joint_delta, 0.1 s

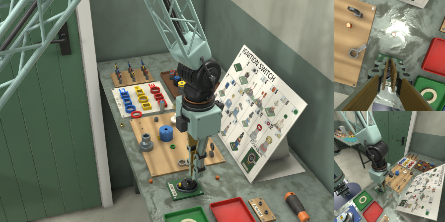R joints -22 44 111 1 25 12, 702 271 57, 0 1 -100, 17 -99 0, 7. Torso joints 162. Base. Camera 348 -676 938, 23 80 -55, 96 -28 -2

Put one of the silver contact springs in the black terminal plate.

R499500499496502506498 B500500500
